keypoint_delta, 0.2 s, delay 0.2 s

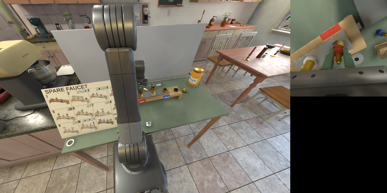R -37 536 574, 0 100 0, -97 0 23, 21. Base. Head -14 46. Camera 662, 0 72 70, 100 0 0

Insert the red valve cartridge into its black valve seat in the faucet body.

R500499500514499497487499503 B500500500
